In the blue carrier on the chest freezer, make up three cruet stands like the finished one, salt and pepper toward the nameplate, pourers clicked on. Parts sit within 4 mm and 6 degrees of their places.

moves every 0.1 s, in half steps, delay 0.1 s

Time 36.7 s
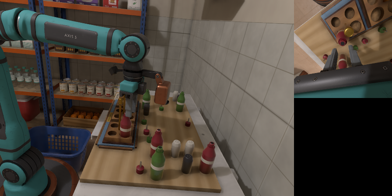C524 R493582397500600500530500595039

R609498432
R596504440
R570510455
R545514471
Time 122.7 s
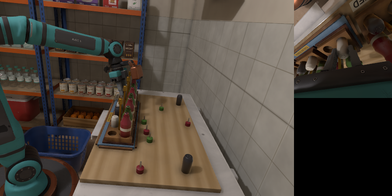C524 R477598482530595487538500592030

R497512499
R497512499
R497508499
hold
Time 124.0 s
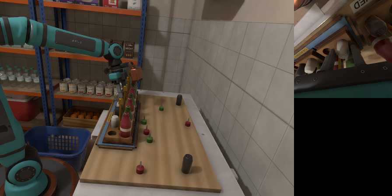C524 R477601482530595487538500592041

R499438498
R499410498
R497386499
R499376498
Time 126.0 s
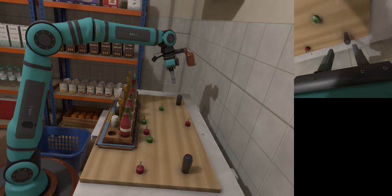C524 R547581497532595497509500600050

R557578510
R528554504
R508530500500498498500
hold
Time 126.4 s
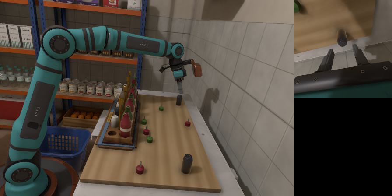C524 R557594499532595499505500600050

hold
hold
hold
R498510500
R498522500
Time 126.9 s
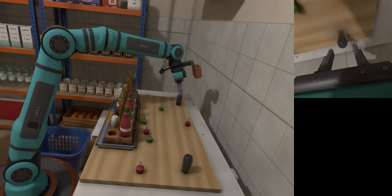C524 R557595498532595499504500600050

R498536500
R498542500
R498538498
R498530498
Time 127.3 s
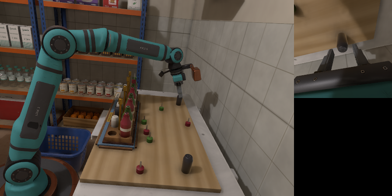C524 R557601499532595499504500600050

R498516498
hold
hold
R498498498500500500473
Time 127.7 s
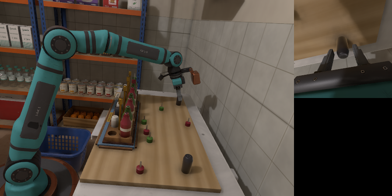C524 R557605499532595499504500600050

hold
hold
hold
hold
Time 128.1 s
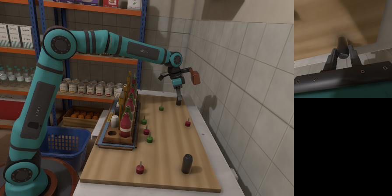C524 R557605499532595498504500600030

R498498498500500500492
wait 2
R498484498
R496466498
R484436493500498500500
R467408485500496500500
R435386475502490498500
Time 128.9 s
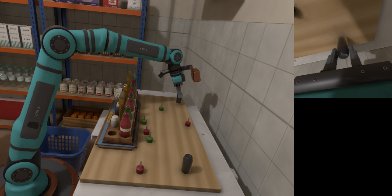C524 R556600498532595498504500600030

R407378463502486500500
R385378456500482500500
R374382452500480500500
R371384450500480500500
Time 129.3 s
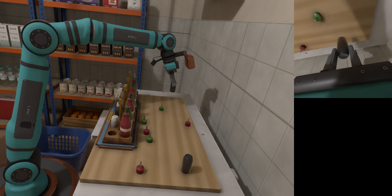C524 R542580493533595502496500600030

R369384449500480500500
R368384448500480500500
R367388449500480500500
R362400448500480500500
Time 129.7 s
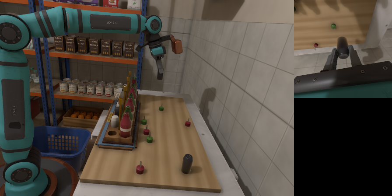C524 R523564486533594505486500599030

R357418445500478502500
R352448444500478502500
R353478443500478502500
R361518448500480500500
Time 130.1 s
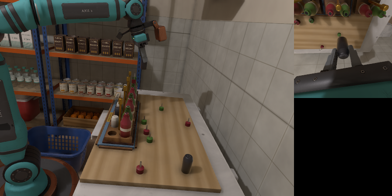C524 R498550476532594509473500596030

R377548452500480500500
R408576465
R440592478500490500500
R469604490
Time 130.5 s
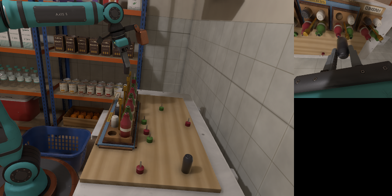C524 R480556470531594512464500593030

R486608497
R494608498
R496606498
R496602498
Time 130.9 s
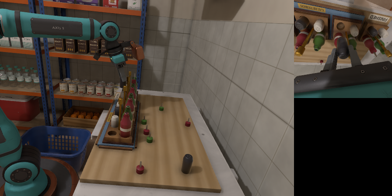C524 R477576468530594512462500592030

R496596500
R497576501
R498554499
R498528499
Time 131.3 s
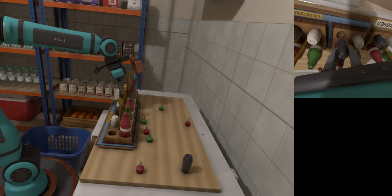C524 R477591469531594512462500592030

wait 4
R498498499
hold
R499500502
hold
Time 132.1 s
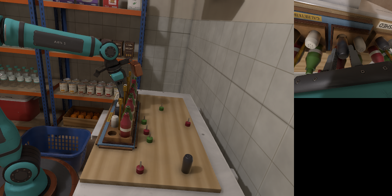C524 R477594468531594512462500592030

hold
R498498499
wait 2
R498500499
R496504498
R494508498
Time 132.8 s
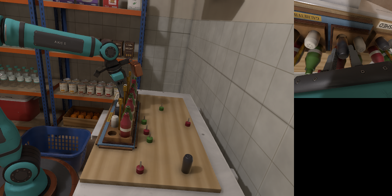C524 R477594469531594512462500592030

R494510498
R496512498
R498512499
R498514499
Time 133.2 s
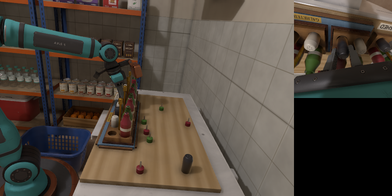C524 R476596468531594513462500592030

R498512499
R498512499
R497512501
R497512501
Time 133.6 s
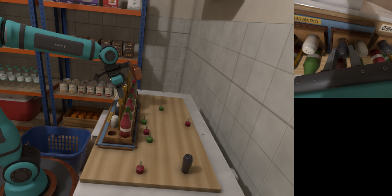C524 R476598468531594512462500592030

R497512501
R498510499
hold
hold
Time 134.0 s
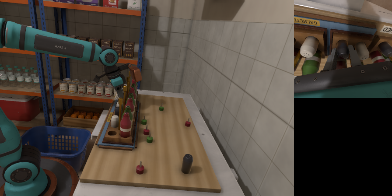C524 R476601468531594512462500592030

hold
R498498499
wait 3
R498498499500500500511
hold
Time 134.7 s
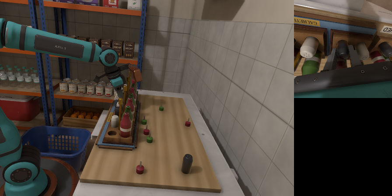C524 R476601468531594513462500592031

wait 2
R498494499
R498482499
R498460499
R499426497
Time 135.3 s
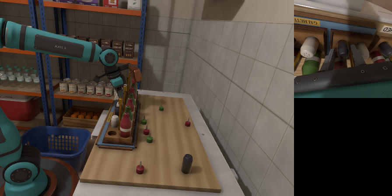C524 R476600468530594513462500592041

R505396489
R519376469
R537370442
R556374413
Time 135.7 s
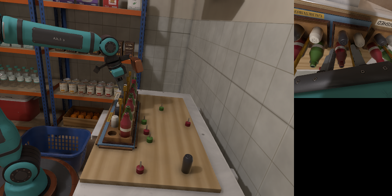C524 R477586467531594513462500592041

R570386390
R579410373
R585436364
R587464359
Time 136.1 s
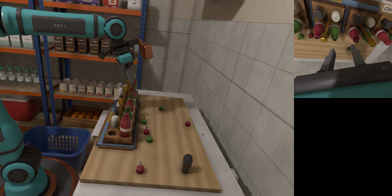C524 R488567451530594513461500592041

R590484358498500499509
R590496358
R590500358
R590502358
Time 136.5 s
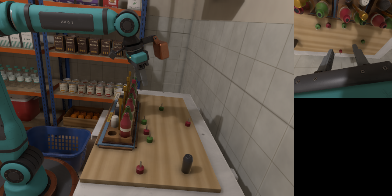C524 R502563429530594513461499592050

R590506358
R590518358
R590538358
R587564361
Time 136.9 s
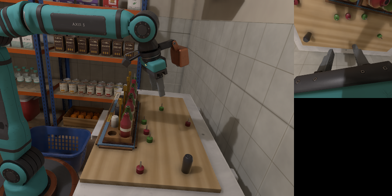C524 R517564406530594513461500592050

R585586364
R584600368
R578606377
R567608394
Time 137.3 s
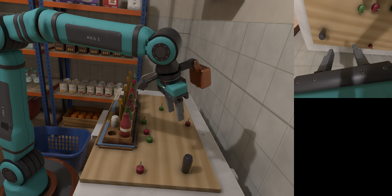C524 R530573386530594513461500592050

R549600419
R529578451
R514552478
R502526494
